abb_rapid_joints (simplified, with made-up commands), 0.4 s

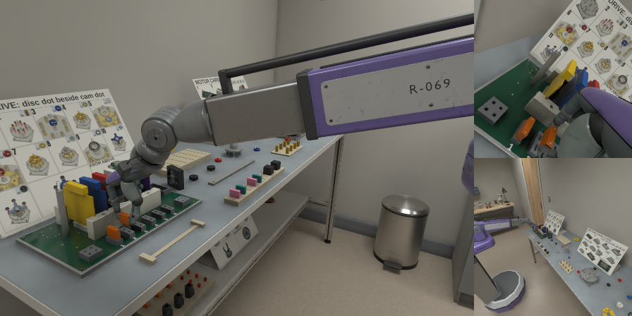R joints -2 76 127 -13 -40 20, 751 8 55, 0 -1 -100, 98 -20 0, 7, tips 15 27 122, 15 66 123, 7 32 71, -8 28 65, -17 31 57. Torso joints 704. Base. Camera 336 520 394, 30 -90 -32, -95 -32 2
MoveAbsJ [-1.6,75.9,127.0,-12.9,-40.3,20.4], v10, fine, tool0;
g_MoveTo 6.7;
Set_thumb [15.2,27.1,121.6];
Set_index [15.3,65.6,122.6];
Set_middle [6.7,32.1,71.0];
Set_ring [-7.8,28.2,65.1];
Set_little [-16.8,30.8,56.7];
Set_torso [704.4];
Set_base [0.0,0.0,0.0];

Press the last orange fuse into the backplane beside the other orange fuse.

MoveAbsJ [-1.7,75.4,127.9,-13.5,-39.5,21.6], v20, fine, tool0;
g_MoveTo 0.0;
Set_thumb [17.2,43.4,115.9];
Set_index [18.2,46.7,117.6];
Set_middle [6.7,32.0,70.7];
Set_ring [-7.9,28.2,63.6];
Set_little [-16.2,30.2,57.9];
Set_base [0.0,0.2,0.0];
